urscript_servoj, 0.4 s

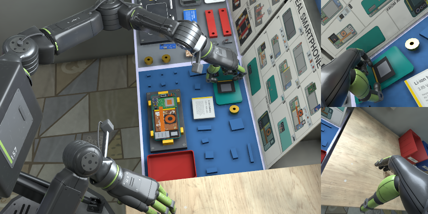R joints 99 43 -68 110 -108 98 -119, 491 -155 175, 0 0 -100, 100 0 0, 96, tips 15 -12 123, 21 106 124, 4 106 125, -13 107 122, -28 104 102. L joints 74 55 -66 87 55 -73 44, 603 369 6, 0 0 -100, -97 -24 0, 28, tips 15 -17 108, 16 -76 109, 7 -44 69, -10 -41 61, -22 -40 55. Torso joints 262. Base. Camera 740 -680 1264, -20 58 -79, 97 20 -9
servoj([1.7309, 0.7585, -1.1887, 1.9159, -1.8886, 1.7118, -2.0714]) # right
rq_move(0) # right
set_thumb([0.015, -0.012, 0.123]) # right
set_index([0.021, 0.106, 0.124]) # right
set_middle([0.004, 0.106, 0.125]) # right
set_ring([-0.013, 0.107, 0.122]) # right
set_little([-0.028, 0.104, 0.102]) # right
servoj([1.2951, 0.9659, -1.1447, 1.5105, 0.9539, -1.2751, 0.7640]) # left
rq_move(180) # left
set_thumb([0.015, -0.017, 0.108]) # left
set_index([0.016, -0.076, 0.109]) # left
set_middle([0.007, -0.044, 0.069]) # left
set_ring([-0.010, -0.041, 0.061]) # left
set_little([-0.022, -0.040, 0.055]) # left
set_torso([0.262])
set_base([0.000, 0.000, 0.0000])

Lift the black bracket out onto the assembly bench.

servoj([1.3105, 0.9647, -1.1367, 1.5116, 0.9622, -1.2953, 0.7565]) # left
rq_move(164) # left
set_thumb([0.015, -0.013, 0.109]) # left
set_index([0.015, -0.080, 0.110]) # left
set_middle([0.007, -0.043, 0.074]) # left
set_ring([-0.010, -0.041, 0.065]) # left
set_little([-0.021, -0.039, 0.059]) # left
set_base([0.000, 0.000, 0.0001])
